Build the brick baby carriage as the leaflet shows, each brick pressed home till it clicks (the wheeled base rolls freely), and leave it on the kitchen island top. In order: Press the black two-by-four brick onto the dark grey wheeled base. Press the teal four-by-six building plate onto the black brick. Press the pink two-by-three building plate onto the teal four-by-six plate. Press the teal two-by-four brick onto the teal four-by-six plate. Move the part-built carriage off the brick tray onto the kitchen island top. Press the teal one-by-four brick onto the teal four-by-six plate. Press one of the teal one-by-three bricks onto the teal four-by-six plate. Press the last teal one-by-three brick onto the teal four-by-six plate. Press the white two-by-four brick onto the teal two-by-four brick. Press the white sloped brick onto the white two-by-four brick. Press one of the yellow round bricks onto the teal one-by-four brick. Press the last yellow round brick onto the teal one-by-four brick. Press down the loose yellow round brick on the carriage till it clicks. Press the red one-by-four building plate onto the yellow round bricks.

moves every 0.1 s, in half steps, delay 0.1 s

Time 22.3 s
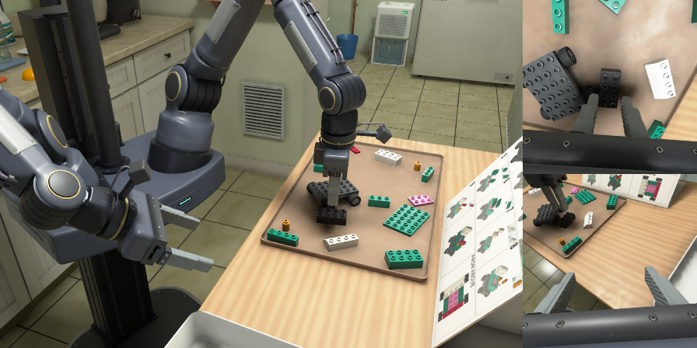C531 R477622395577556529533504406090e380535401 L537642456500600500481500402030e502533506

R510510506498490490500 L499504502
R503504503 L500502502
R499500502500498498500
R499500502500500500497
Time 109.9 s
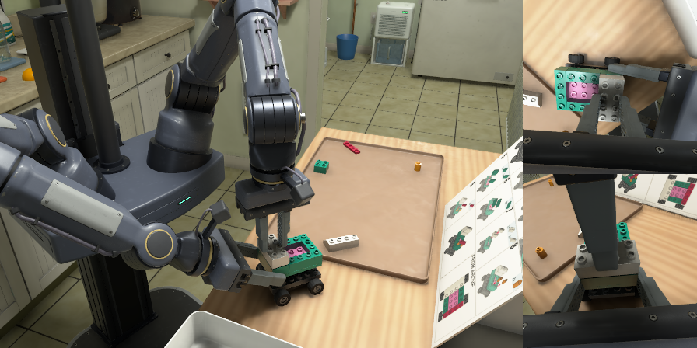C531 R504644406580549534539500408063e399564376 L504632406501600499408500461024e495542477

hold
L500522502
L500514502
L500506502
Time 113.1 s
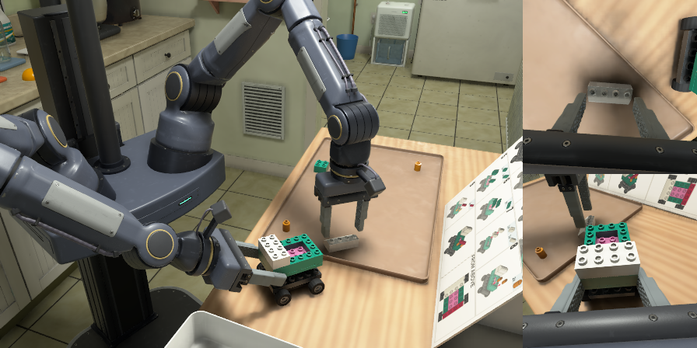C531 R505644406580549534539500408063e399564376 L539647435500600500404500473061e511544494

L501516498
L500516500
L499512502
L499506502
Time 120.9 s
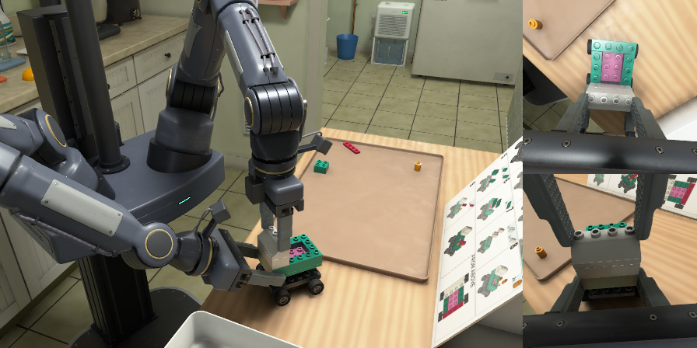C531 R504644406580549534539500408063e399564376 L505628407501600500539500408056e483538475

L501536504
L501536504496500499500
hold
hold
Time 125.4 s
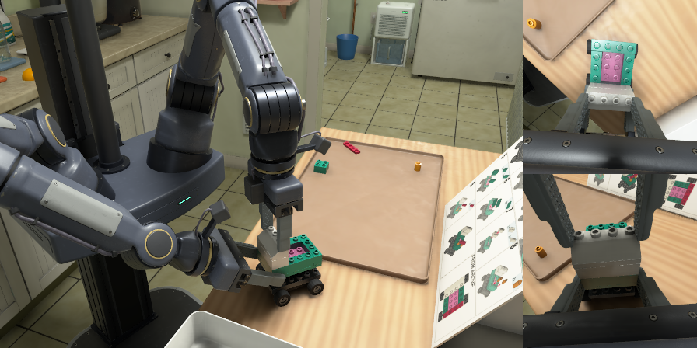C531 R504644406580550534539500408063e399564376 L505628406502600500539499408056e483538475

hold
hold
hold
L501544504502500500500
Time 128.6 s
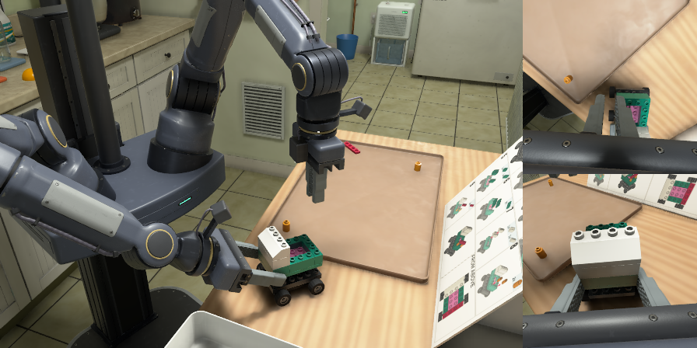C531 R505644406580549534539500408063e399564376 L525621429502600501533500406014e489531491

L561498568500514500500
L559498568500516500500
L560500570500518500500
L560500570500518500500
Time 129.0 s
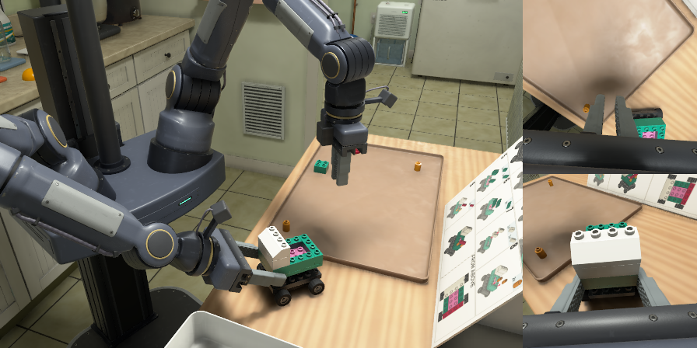C531 R505644406580549534539500408063e399564376 L538621443502600501522500403014e494530500

L561500568500520500500
L559498566500520500500
L559500568500520502500
L559500568500520502500
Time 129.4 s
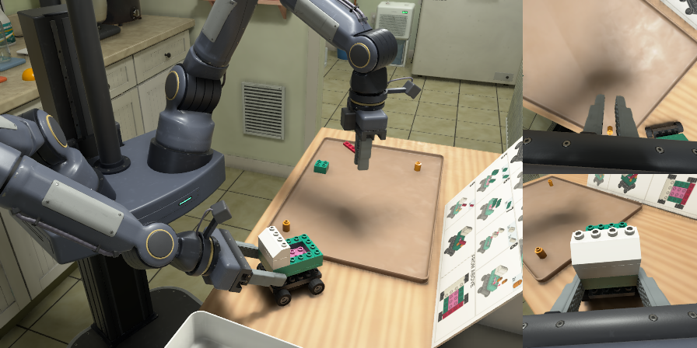C531 R505644406580549534539500408063e399564376 L551621457501600500508500400014e498531507

L562500570500520500500
L559498568500520500500
L559498566500520500500
L559500566500518500500
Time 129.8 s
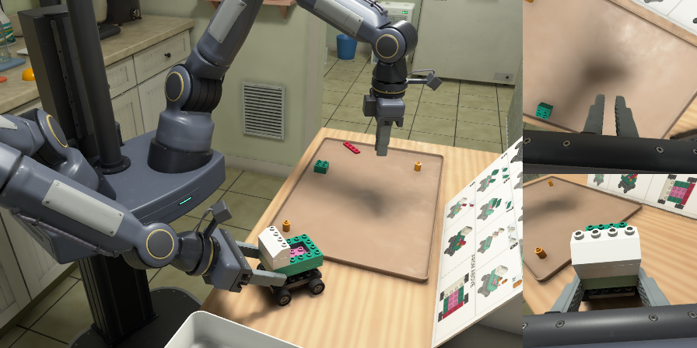C531 R505644406580549534539500408063e399564376 L564621472500600500493500400014e503533512

L557500567500516500500
L559500568500514500500
L559504566500512500500
L559514568500510500500
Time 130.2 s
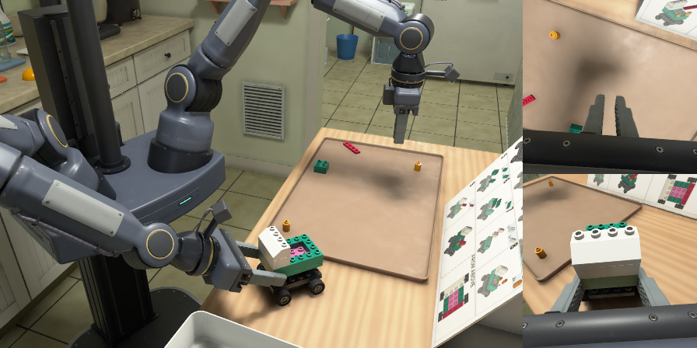C531 R505644406580549534539500408063e399564376 L577621486500600500482500402014e509536516

L559532568500508500500
L559550566501506498500
L556564563501506498500
L551570560
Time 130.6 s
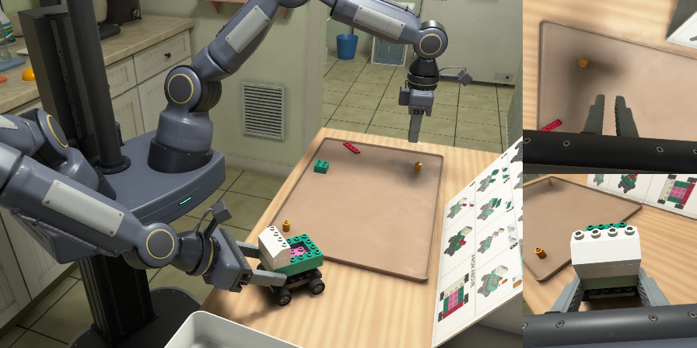C531 R505644406580549534539500408063e399564376 L590630500500600500476500403014e517543518

L540564548500502500500
L529558536
L514544517
L504532509
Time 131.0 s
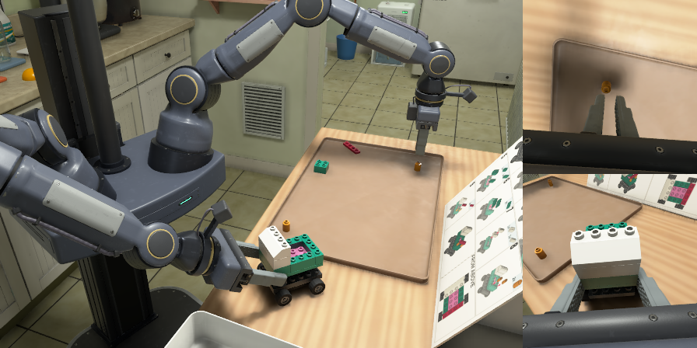C531 R505644406580549534539500408063e399564376 L598643509499600500474500403014e526553520

L500516502
L498506500
hold
hold
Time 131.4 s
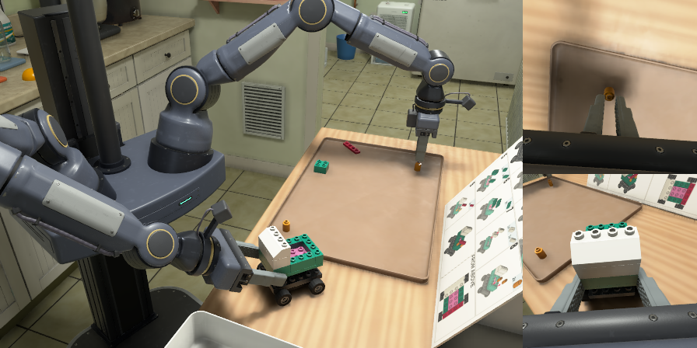C531 R505644406580549534539500408063e399564376 L599647509500600500474500403014e528556520

L498498500
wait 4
L496498499
hold
hold
hold
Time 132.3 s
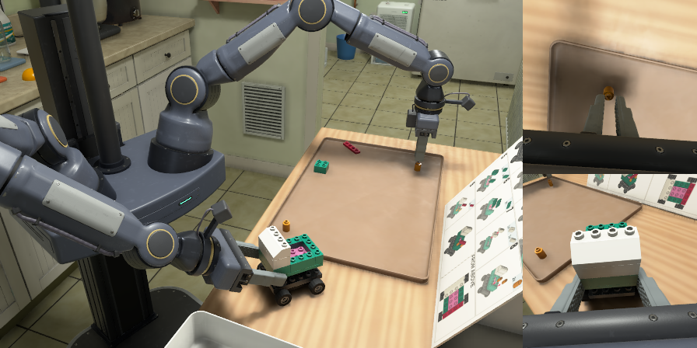C531 R505644406580549534539500408063e399564376 L598647509500600500474500403014e528556520

L500504502500502500500
L501510504
L499516502
L498516500500500498500
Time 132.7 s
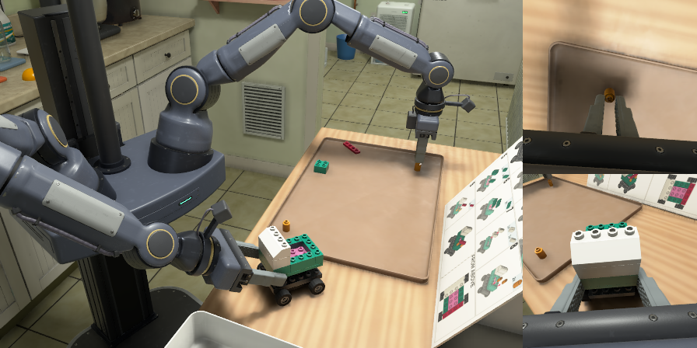C531 R505644406580549534539500408063e399564376 L599648510500600500474500404014e528557520

L498510500
L499504502
hold
hold
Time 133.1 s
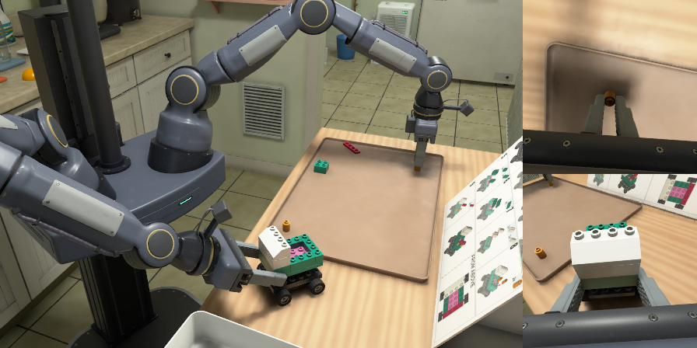C531 R505644406580549534539500408063e399564376 L599651510500600500473500404014e529557520

L498500500500500500486
hold
hold
hold
hold
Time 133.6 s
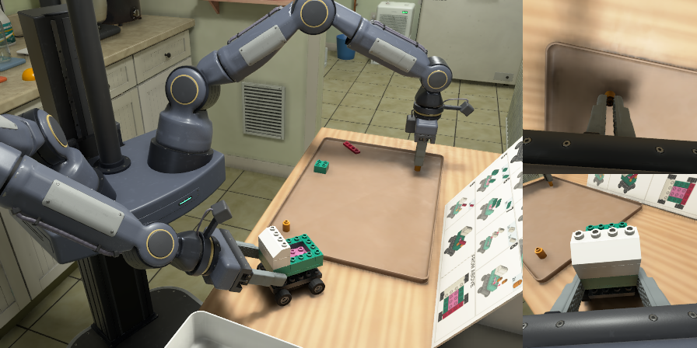C531 R505644406580549534539500408063e399564376 L599651510500600500473500404008e529558520

hold
L498498499
L495494497
L492486494
L482466484
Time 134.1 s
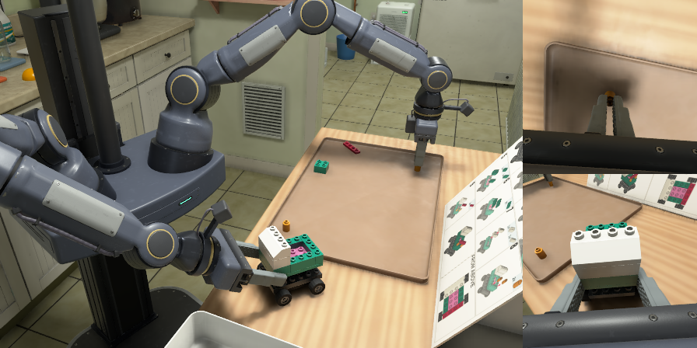C531 R505644406580549534539500408063e399564376 L599650509500600500473500404008e528557520

L470448470
L458434454
L447428443
L442432438500502500500
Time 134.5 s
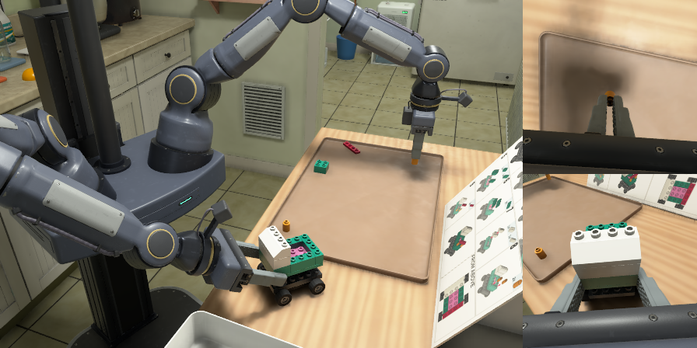C531 R505644406580549534539500408063e399564376 L593641503501600500474500404008e523550518

L440440436
L440458436499502502500
L440474436
L439488432500502500500
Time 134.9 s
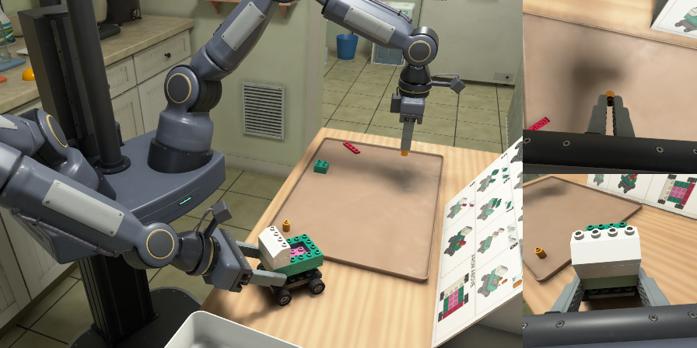C531 R505644406580549534539500408063e399564376 L581629490500600500472500404008e513540516

L441496434500504500500
L439500432
L440498436500504500500
L439498434500504500500
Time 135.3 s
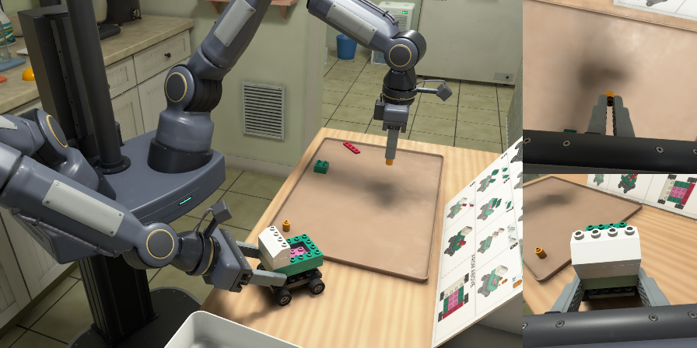C531 R505644406580549534539500408063e399564376 L569628475500600500470500404008e508536513

L439498434500504500500
L439500434498504500500
L439500434498504500500
L440498436
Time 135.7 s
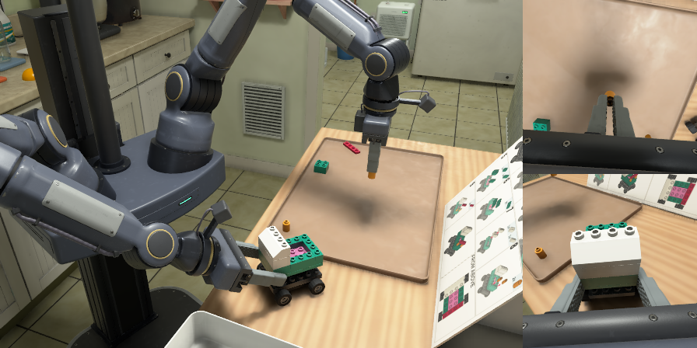C531 R505644406580549534539500408063e399564376 L556627461500600500468500405008e504534508

L439498434500504500500
L439498434
L442500436500504500500
L439500434
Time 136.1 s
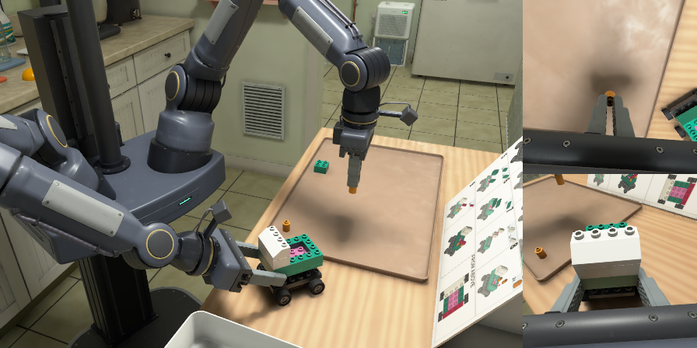C531 R505644406580549534539500408063e399564376 L543627447500600500465500406008e500533503

L440498436
L440498436498502500500
L440498436
L444498439
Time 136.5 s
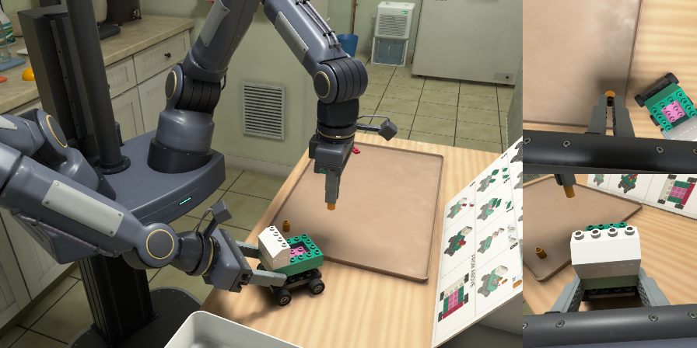C531 R505644406580549534539500408063e399564376 L531627433500600500464500407008e497533495

L450500444
L461500458500502500500
L470498470e499510480
L484502485e504508489
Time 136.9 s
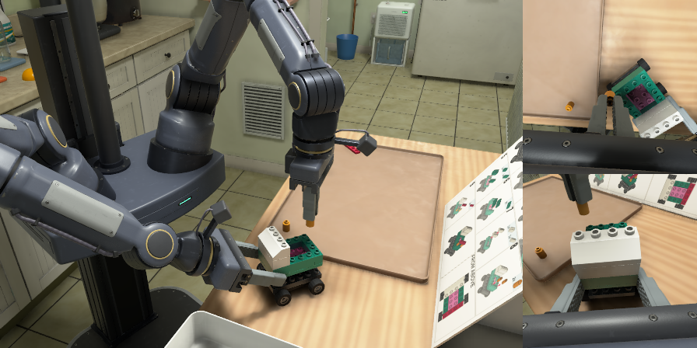C531 R505644406580549534539500408063e399564376 L520627421500600500463500407008e493535487

L495506495
L498508500
L499508502
L501508504
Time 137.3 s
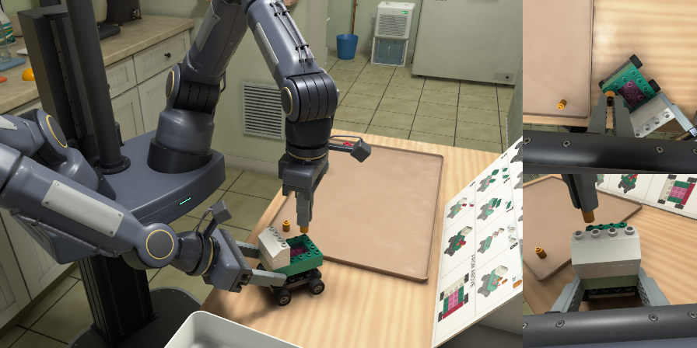C531 R505644406580549534539500408063e399564376 L518629418500600500463500407008e494536485

hold
hold
hold
hold
hold
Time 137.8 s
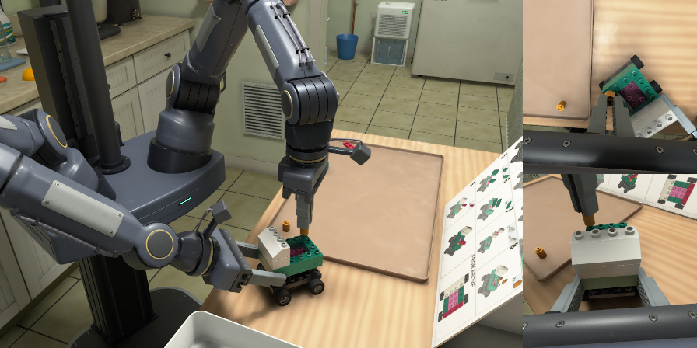C531 R505644406580549534539500408063e399564376 L518630419500600500463500407008e494536485

hold
hold
L500500502
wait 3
L499502502
L499506502
L499508504
L499506504
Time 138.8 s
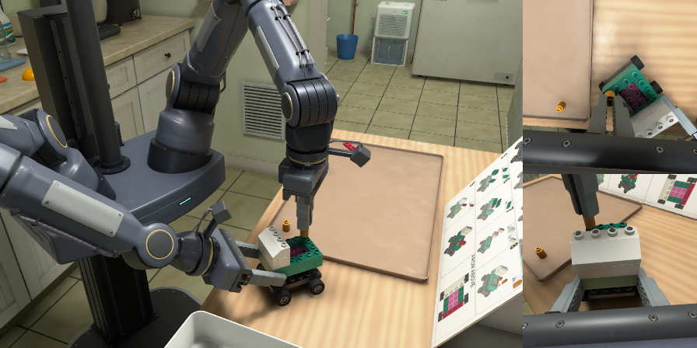C531 R505644406580549534539500408063e399564376 L518631419500600500463500407008e494537485

L500502502
hold
L500500502
L499500504
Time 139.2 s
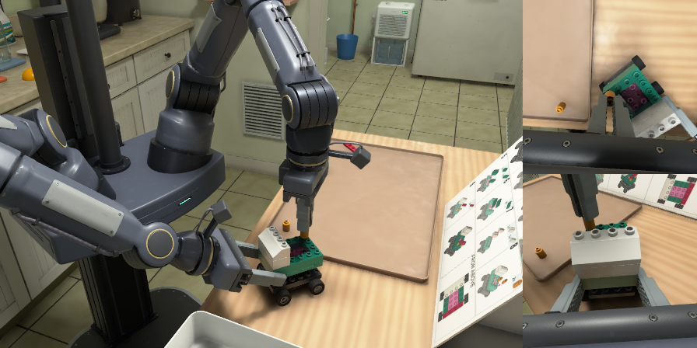C531 R505644406580550534539500408063e399564376 L518631419500600500463500407008e494537485

L497500503
L496500501
L498504500
L500508500
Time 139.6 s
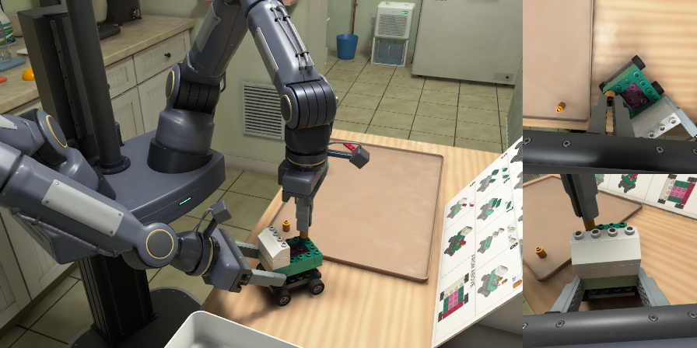C531 R504644406580550534539500408063e399563376 L518632419500600500463500407008e494537485

L500512502
L500512502
hold
hold
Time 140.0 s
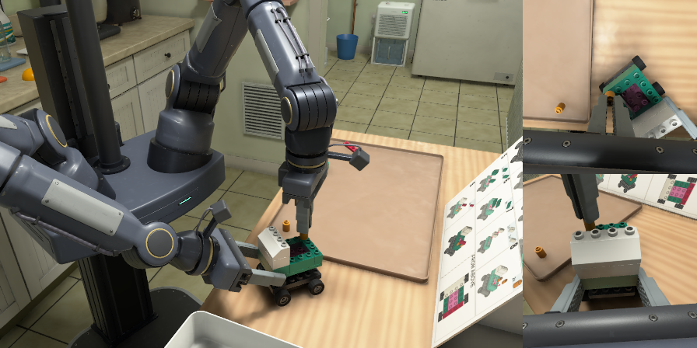C531 R504644406580550534539500408063e399564376 L518632419500600500463500407008e494537484

L500504502
L500500502500500500510
L498498500500500500508
L498498500
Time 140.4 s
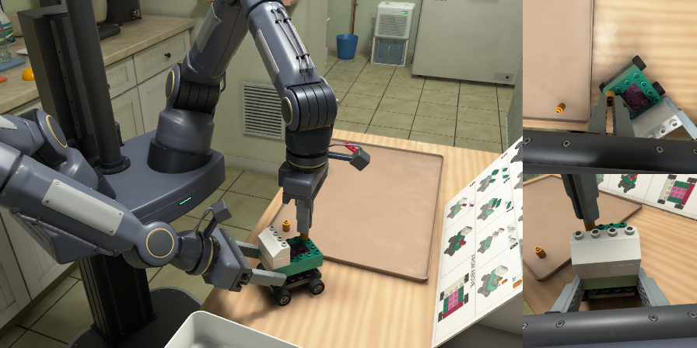C531 R505644406580550534539500408063e399564376 L518632419500600500463500407009e494537484

hold
hold
L500488502
L499478506
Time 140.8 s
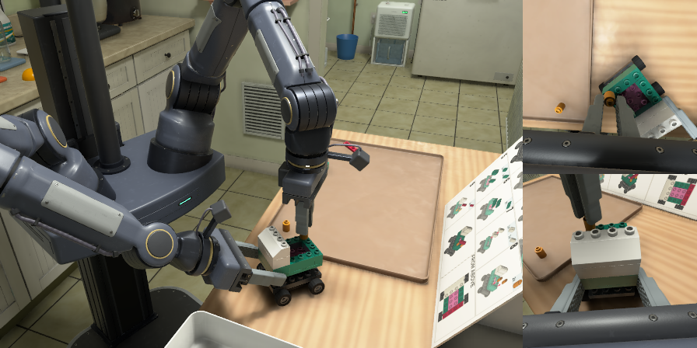C531 R505644406580549534539500408063e399564376 L518632419500600500463500407016e494537484

L496470517500502500500
L492468535500504500500
L489480556500508500500
L485502576500510502497
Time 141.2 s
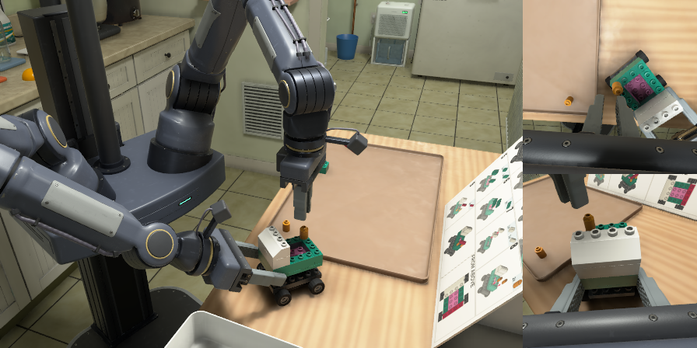C531 R505644406580549534539500408063e399564376 L517626423500600500461500408016e493534489

L482530589500512502500
L480552589500512500500
L482566580500512500500
L486568563500508500500
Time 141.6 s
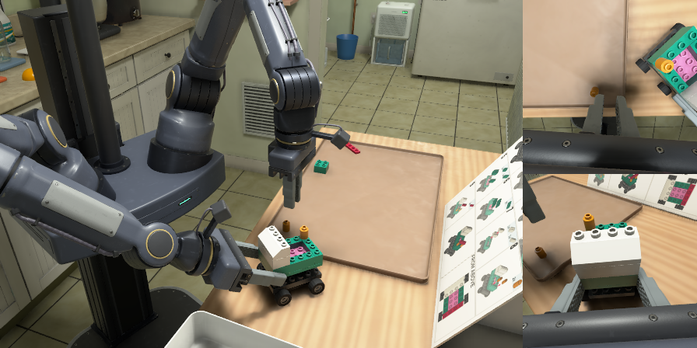C531 R505644406580549534539500408063e399564376 L513634441500600500453500412013e492529501

L493560541502504500500
L495546522502502500500
L497526507
L499514502
